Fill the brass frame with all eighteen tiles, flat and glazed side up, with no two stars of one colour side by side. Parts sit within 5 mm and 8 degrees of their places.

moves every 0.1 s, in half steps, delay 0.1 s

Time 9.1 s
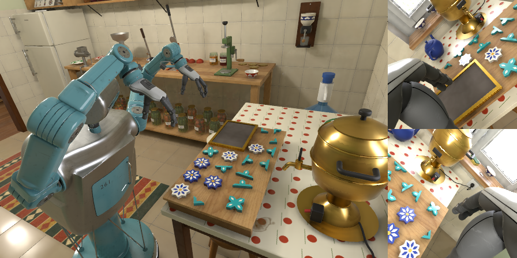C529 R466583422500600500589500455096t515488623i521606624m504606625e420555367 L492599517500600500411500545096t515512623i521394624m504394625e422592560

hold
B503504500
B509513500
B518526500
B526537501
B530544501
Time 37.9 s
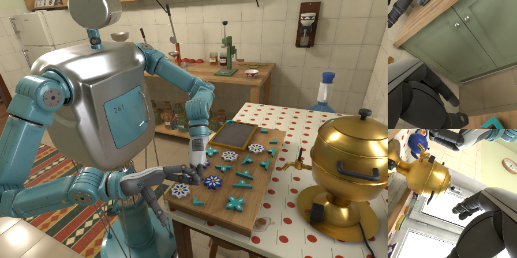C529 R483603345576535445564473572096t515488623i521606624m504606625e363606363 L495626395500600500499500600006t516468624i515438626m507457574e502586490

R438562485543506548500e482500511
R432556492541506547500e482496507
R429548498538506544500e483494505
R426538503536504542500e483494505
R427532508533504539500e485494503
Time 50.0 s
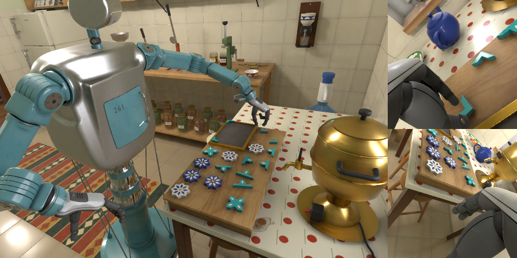C529 R429624352500600500588500548096t515488623i521606624m504606625e351602367 L576644512500600500406500535010t515471625i515436626m507457574e497574561

L513510505500488500500
hold
hold
hold
L500512500
L500522500
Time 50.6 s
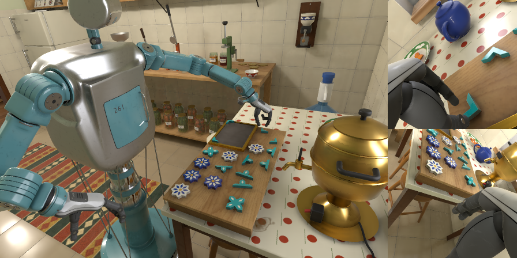C529 R429624352500600500588500548096t515488623i521606624m504606625e351602367 L578645513500600500405500530010t515471625i515436626m507457574e498575560

L500528498
L500524500
L500518500
L500510500t500497500i501505500
Lt500495500i501507500
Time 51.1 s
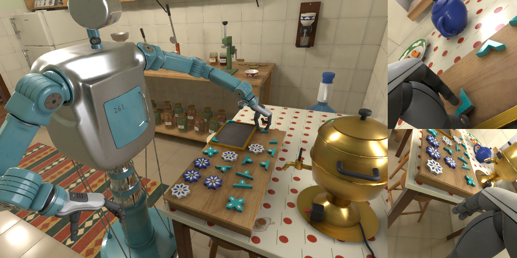C529 R429624352500600500588500548096t515488623i521606624m504606625e351602367 L578651513500600500405500530009t515471625i515436626m507457574e498578558

Lt500495500i501507500
Lt500495500i501507500
Lt500495500i501507500
L500500500t500498499i500504498
Lt500495498i501507497m500500498
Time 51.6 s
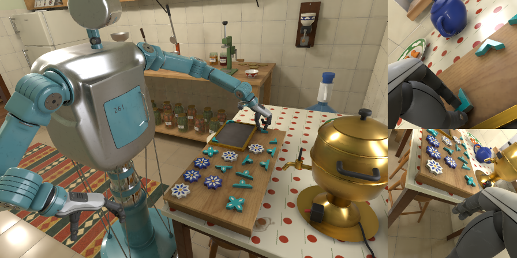C529 R429624352500600500588500548096t515488623i521606624m504606625e351602367 L578651513501600500405500530000t515466625i516444627m507457574e498578558

Lt500494498i501506497m500500497
L500498500t501492498i501507498m500500497
L500490500m500500497e501488504
L498478498
L495474495500492500500m500500497
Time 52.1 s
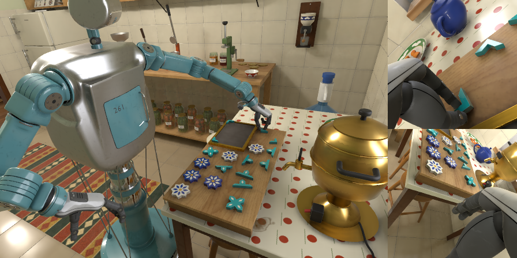C529 R429624352500600500588500548096t515488623i521606624m504606625e351602367 L578650513501600500405500530000t515465624i516444626m507456570e498576559

L488474489502482500500
L478470477504468501500
L468466465504458501500
L456466454504448499500
L448470446506440499500m500499499
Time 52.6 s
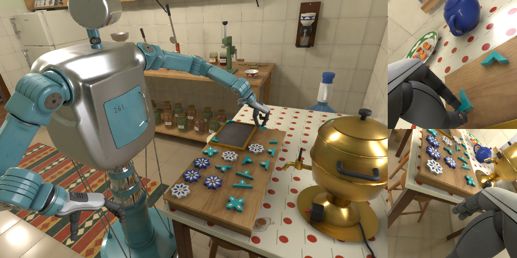C529 R429624352500600500588500548096t515488623i521606624m504606625e351602367 L572642507500600503400500505000t515465625i516444626m507456567e498576558

L441480441506436501500
L439486439506436501500
L439494437507438504500e527532416
L439500437507438506500e525532405
L439508437505436505500e516536399
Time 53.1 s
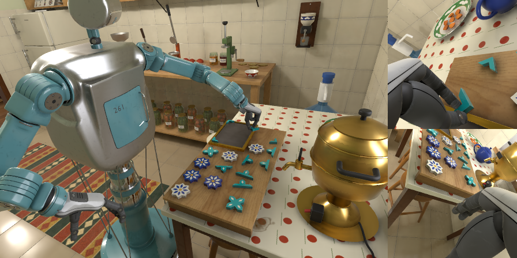C529 R429624352500600500588500548096t515488623i521606624m504606625e351602367 L557637492497600507413500451000t515465625i516444626m507455567e504584540

L439514439505438505500e512526400
L446518446505444505500e523490415
L456518456505454505500e530464431
L471516472503464505500e520468451
L481514482502476502500e509484467
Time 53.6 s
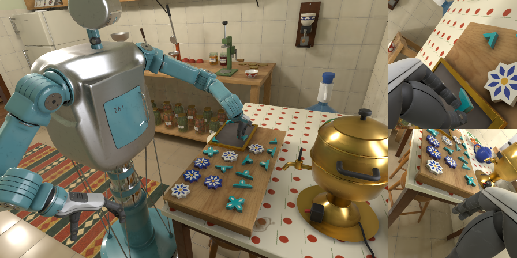C529 R429624352500600500588500548096t515488623i521606624m504606625e351602366 L543641479489599508446501416000t515465625i516444626m507455567e509583520

L489510492500488502500
L497504495
hold
hold
hold
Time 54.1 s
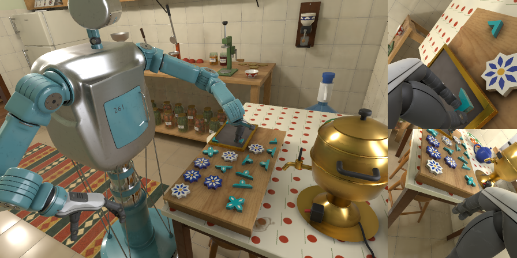C529 R429624352500600500588500548096t515488623i521606624m504606625e351602367 L541643477488599507453500412000t515465625i516444626m507455567e509582518

L502504502502496502500
L502508502501492504500e502494488
L502514500502494502500e504492489
L502518498e504494493
L500520498e501498494
L500516498e501496494
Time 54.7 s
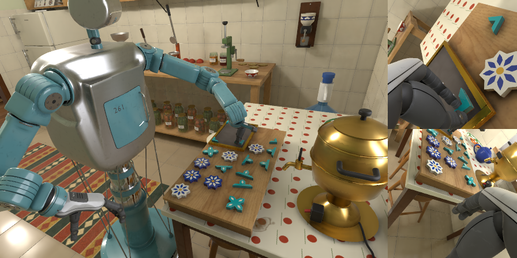C529 R429624352500600500588500548096t515488623i521606624m504606625e351602367 L541646477486599507456500410000t515465625i516444626m507455567e510581515

L501510496e502494492
L501504494e502494492
L501500494e501494494
L501500496
hold
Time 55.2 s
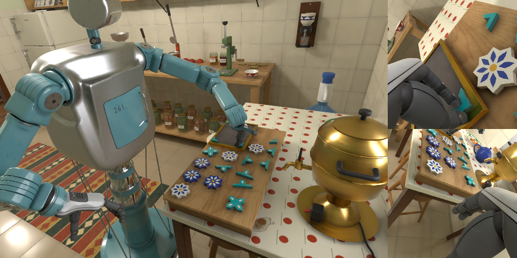C529 R429624352500600500588500548096t515488623i521606624m504606625e351602367 L542648476486599507456500410000t515465624i516444626m507455567e510580513

hold
Lt501497499i501504499
Lt500501500i500501500
Li500499500
Lt500502500i500499500
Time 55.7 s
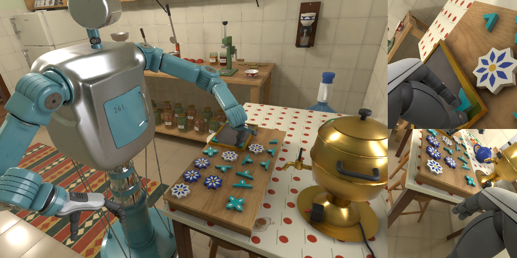C529 R429624352500600500588500548096t515488623i521606624m504606625e351602367 L542648476486599507456500410002t515466625i516443627m507455567e510580513

Lt500502500i500498500
Lt500503500i499497500
Li499495499m500500502
Lt500501500m500501505
Lt500499500
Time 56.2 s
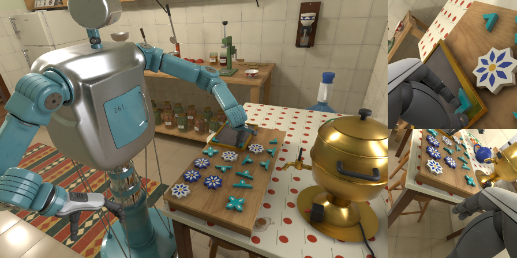C529 R429624352500600500588500548096t515488623i521606624m504606625e351602367 L542648476486599507456500410007t515469625i515439626m507456568e510580513

Li500499500m500501504
L500490500m500500502
L500476500m499500502e509478504
L510468502500506500500t500502500i500498500e513468509
L524470505498520498500e511470517
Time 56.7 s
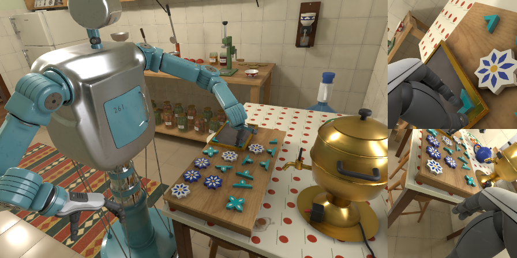C529 R429624352500600500588500548096t515488623i521606624m504606625e351602367 L542645476486599507456500410006t515468625i515438626m506457573e512576514

L539478510496534497500t500502500m500500501e509474526
L556482514497546495500
L570484516495556495500
L578488518495560495500
L580494520493562494500
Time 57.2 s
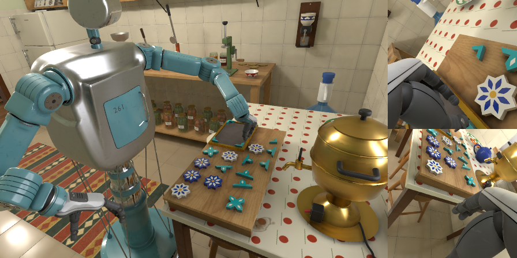C529 R429624352500600500588500548096t515488623i521606624m504606625e351602367 L556639479492599508426500433009t515470625i516436626m506457574e513570524

L582500521493564494500
L582504521491564496500e494486552
L582510521491564496500e494488542
L576516519490560498500
L566520517492552498500
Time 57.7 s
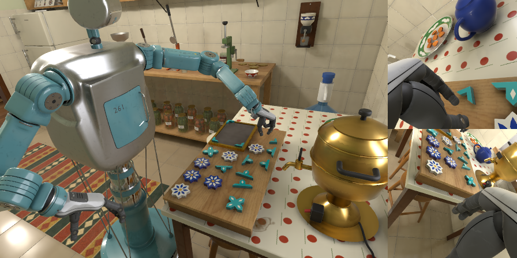C529 R429624352500600500588500548096t515488623i521606624m504606625e351602367 L577640484499600505401500484009t515470625i516436626m506457574e512567534

L550522514494542499500
L533520509494530499500
L518512504496516499500
L508506502498506500500
hold
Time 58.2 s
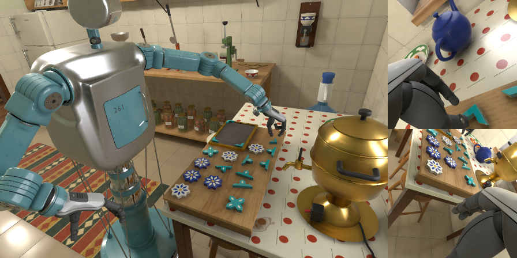C529 R429624352500600500588500548096t515488623i521606624m504606625e351602367 L587645486500600501401500513009t515470625i516436626m506457574e512569534

hold
hold
L500512500
L500524500
L500528500
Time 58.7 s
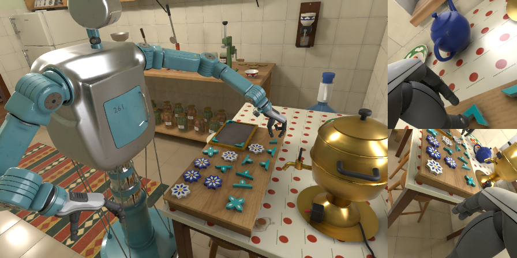C529 R429624352500600500588500548096t515488623i521606624m504606625e351602367 L587647486500600500401500513009t515470625i516436626m506457574e512571533

L500522500
L500516500
L500510500t500496500i500503500
L500504500t500494500i500505500
Lt500494500i500505500
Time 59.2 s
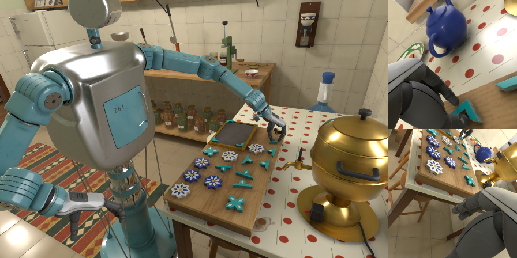C529 R429624352500600500588500548096t515488623i521606624m504606625e351602367 L587651486500600500401500513005t515467625i516438626m506457574e511573532

Lt500494500i500506500
Lt500495500i501506500
Lt500498499i500502499
Lt501495498i501506498m500500498
Lt501494498m500500497
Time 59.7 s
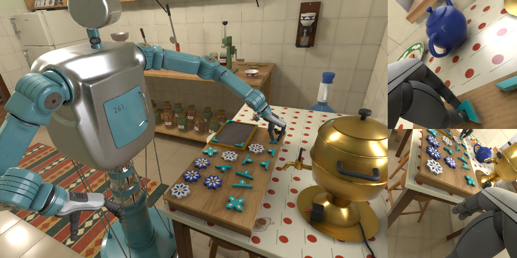C529 R429624352500600500588500548096t515488623i521606624m504606625e351602367 L587651486500600500401500513000t515464625i516442626m506456574e511573532

Lt501493498i501506498m500500497
L500490500m500500497
L500480500m500500497
L499472506500492498500
L493470513502480498500m500500497
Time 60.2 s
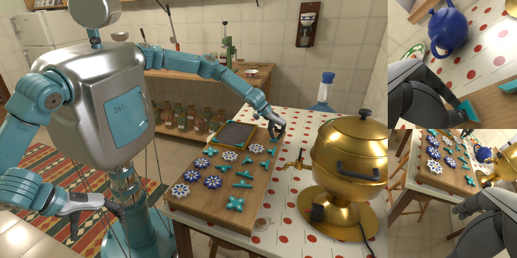C529 R429624352500600500588500548096t515488623i521606624m504606625e351602367 L587648486500600500401500511000t515464625i516443626m506456569e511571534

L485466525504466501500e502476519
L476462538504456501500
L468466555506446501500
L462472568508438502500
L459482573507434504500
